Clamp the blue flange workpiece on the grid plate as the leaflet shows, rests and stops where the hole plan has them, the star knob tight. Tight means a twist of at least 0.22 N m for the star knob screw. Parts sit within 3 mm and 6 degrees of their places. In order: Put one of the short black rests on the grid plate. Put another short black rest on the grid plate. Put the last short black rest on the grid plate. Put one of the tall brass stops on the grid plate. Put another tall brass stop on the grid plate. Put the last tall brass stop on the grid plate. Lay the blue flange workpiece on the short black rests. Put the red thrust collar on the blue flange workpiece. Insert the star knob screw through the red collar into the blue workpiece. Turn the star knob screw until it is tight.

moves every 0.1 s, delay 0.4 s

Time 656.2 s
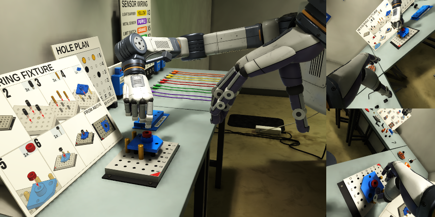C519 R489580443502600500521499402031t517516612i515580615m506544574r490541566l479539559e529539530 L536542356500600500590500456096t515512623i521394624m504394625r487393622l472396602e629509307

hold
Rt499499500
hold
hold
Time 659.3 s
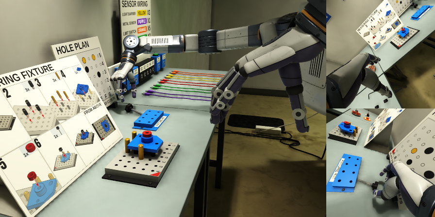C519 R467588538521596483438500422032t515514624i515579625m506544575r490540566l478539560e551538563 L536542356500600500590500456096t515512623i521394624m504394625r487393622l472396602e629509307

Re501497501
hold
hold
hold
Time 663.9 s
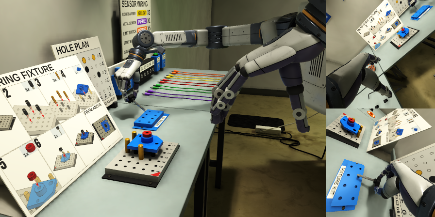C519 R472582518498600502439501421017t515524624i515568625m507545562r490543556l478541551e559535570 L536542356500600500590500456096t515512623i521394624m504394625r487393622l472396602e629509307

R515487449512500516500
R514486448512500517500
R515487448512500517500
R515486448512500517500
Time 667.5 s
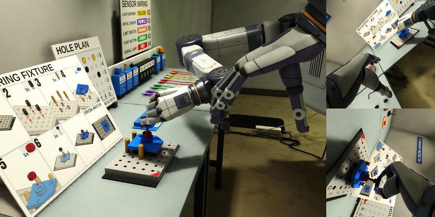C519 R491576443428546553440499420017t515524624i515568625m507545562r490543556l478541551e526540518 L536542356500600500590500456096t515512623i521394624m504394625r487393622l472396602e629509307

hold
hold
hold
hold
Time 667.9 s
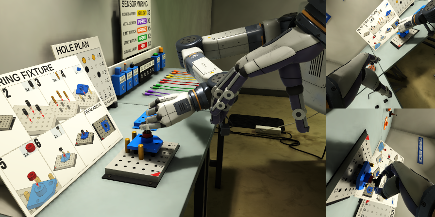C519 R491579443428546552440499420017t516524624i515568625m507545562r490543556l478541551e527541518 L536542356500600500590500456096t515512623i521394624m504394625r487393622l472396602e629509307

Rt501515497i502485496
Rt500505499i500495499
Rt500499500i500501500
Rt500497500i500503500
Rt500495500i500504500
Rt500490500i500509500m500499505r500498504l500500503
Rt500493500m500499506l500499503
Ri500505500m500501507r500498507l501498506
Rm500500506r500500504l500499504
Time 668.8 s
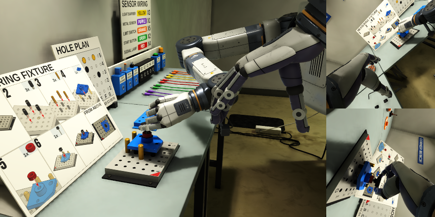C519 R491580443428546552440499420021t515522624i515571625m507545562r490543556l478541551e527542518 L536542356500600500590500456096t515512623i521394624m504394625r487393622l472396602e629509307

Rm500500505r500500504l500500503
Rm500499504l500500502
R500497500r500500502
R500493500
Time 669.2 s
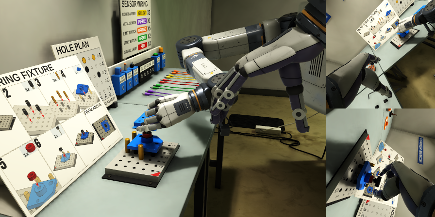C519 R491580443428546552440499420032t515515624i515579625m507545569r490541562l479540556e527542518 L536542356500600500590500456096t515512623i521394624m504394625r487393622l472396602e629509307

R500483500r500499501l501500501
R500477500r500499501
R500482500
hold
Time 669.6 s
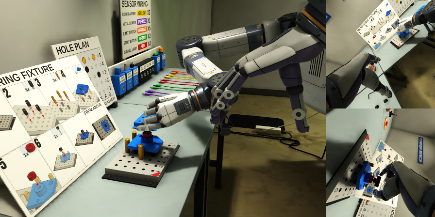C519 R491579443428546552441499420032t515514624i515579625m507544574r490541565l478540558e527541518 L536542356500600500590500456096t515512623i521394624m504394625r487393622l472396602e629509307

Rl500499501
hold
hold
Rt500499501i500501501m500500501
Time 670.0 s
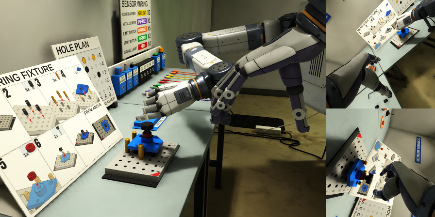C519 R491572443428546552441498420032t515514624i515579625m507544574r490540566l479540559e526538518 L536542356500600500590500456096t515512623i521394624m504394625r487393622l472396602e629509307

Rt500494501i502508501m499501511
Rt500485501i505517501m498514535
Rt500478499i506519499m499537546
Rt500480498i506517498m501557537
Ri504510498m502542517
Rm501527502
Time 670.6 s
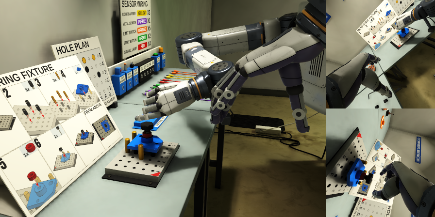C519 R491572443428546552440499420038t515511625i516584626m506543582r490540566l479539560e526538518 L536542356500600500590500456096t515512623i521394624m504394625r487393622l472396602e629509307

Rm500512499
Rm500507499
R500500500500498499500t500511501i500488501m500489499
R500500501499494498500t500516501m500489500
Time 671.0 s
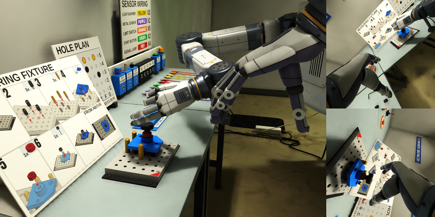C519 R491572443428546552440499420096t515488623i523605624m506597627r490540566l479539560e526538518 L536542356500600500590500456096t515512623i521394624m504394625r487393622l472396602e629509307

R500500503497488495500t500514501i501488500m500488500
R500500504495481491500t500512500i501490500m500488500e509488541
R500500505494475488500t500513500i500488500m500488500
R500500505495472486500t500513500i500488500m500488500
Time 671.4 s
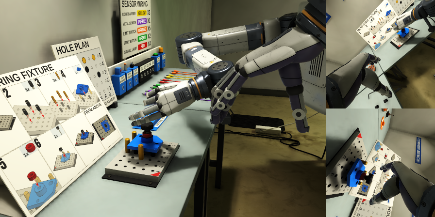C519 R491572443427546551442499418089t515494624i523598626m506599625r490540566l479539560e526538519 L536542356500600500590500456096t515512623i521394624m504394625r487393622l472396602e629509307

R500500505496471485500t500511500i500489500m500489500
R499500504498471485500t500502500i500499500m500498500l500500499
R498500503498473486500t500508499i499496500m500495499r500500498l500501498e512462523 Le500500500
R498499502499479489500t500499500i500498500m500498500r500500501l500501500
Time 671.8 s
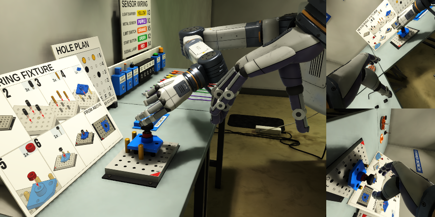C519 R491573444423559526468500405057t515511624i524583626m506584625r490540566l479539560e530534533 L536542356500600500590500456096t515512623i521394624m504394625r487393622l472396602e629509307

R498499502500484492500t500507499i500493499m500494499r500500499l500500499e503461501
R499500502501486492500t500499500i500499500m500501500r500500501l500500501e501467496
R497499502501487492500m500499500e500480496
R497500501502486493500i500501500e499501499
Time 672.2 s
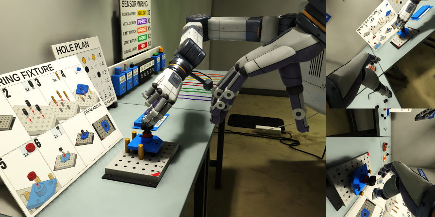C519 R491574444433574495506500400041t515520624i523577626m506576625r490540565l479539559e537523548 L536542356500600500590500456096t515512623i521394624m504394625r487393622l472396602e629509307

R498500501502485493500m500499500
R499501501503485492500e496527498
R498501501504482491500
R498502500506476489500
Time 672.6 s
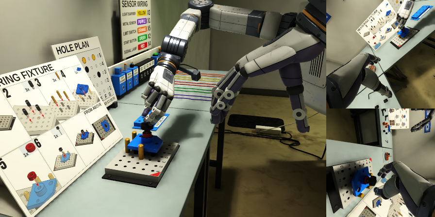C519 R490574444443581484526499403039t515521624i523574626m506574625r490540566l478539559e538511548 L536542356500600500590500456096t515512623i521394624m504394625r487393622l472396602e629508307

R498501499508472489500
R498501499509471489500
R497501499511471490500
R497501499513470491500
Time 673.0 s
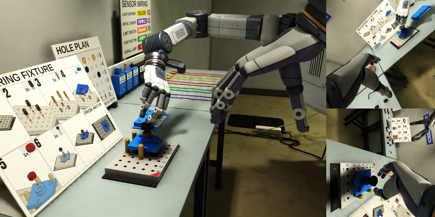C519 R490574445458588476549500413039t515520624i524574625m506574625r490540566l478539559e536519547 L536542356500600500590500456096t515512623i521394624m504394625r487393622l472396602e629508307

R498502499514470492500e484493442
R498502498515471494500
R498503498515472496500e493489438
R499504498515472498500
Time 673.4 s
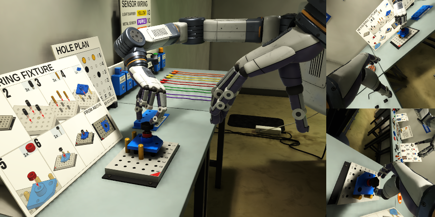C519 R490575444483595475580499440039t515520624i524574625m506574625r490540566l478539559e529524533 L536542356500600500590500456096t515512623i521394624m504394625r487393622l472396602e629509307

R499505499513478500500
R499508500509487500500
R499509501
R500506501502498501500
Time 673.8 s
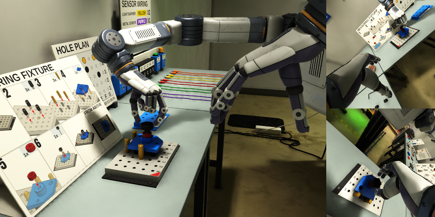C519 R490576444499599490597499478039t515520624i524574625m506574625r490540566l478539559e523522508 L536542356500600500590500456096t515512623i521394624m504394625r487393622l472396602e629509307

hold
hold
hold
hold
